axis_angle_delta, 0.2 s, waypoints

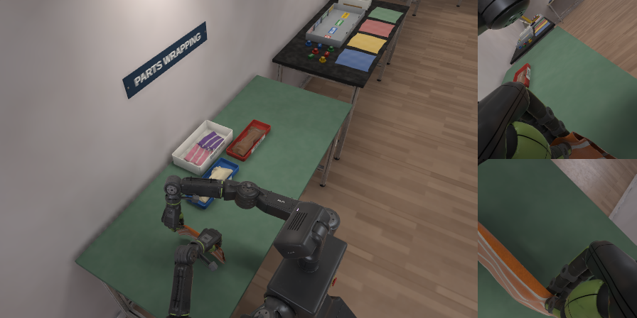R 577 15 141, 0 -31 -95, -18 94 -31, 0, tips 14 39 125, 21 51 126, 5 50 125, -13 48 121, -28 49 109. L 389 9 141, 0 -31 -95, 3 95 -31, 0, tips 15 -34 124, 20 -48 125, 4 -46 125, -13 -47 121, -28 -49 110. Base. Camera -75 551 1407, 37 -57 -73, -84 -53 -1

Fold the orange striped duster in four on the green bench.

right position: 0.0 0.0 0.0; thumb: 0.3 1.8 -0.7; index: -0.1 -1.2 -0.5; middle: 0.0 -0.5 -0.2; ring: 0.0 0.0 0.0; little: 0.1 -0.1 0.0
left position: 0.0 0.0 0.0; rotation: 0.84 0.31 0.44 0.1; thumb: 0.2 -1.4 -0.4; index: 0.0 0.9 -0.4; middle: 0.1 0.3 -0.2; ring: 0.0 0.0 0.0; little: 0.0 0.0 0.0
base: 0.0 0.0 0.0
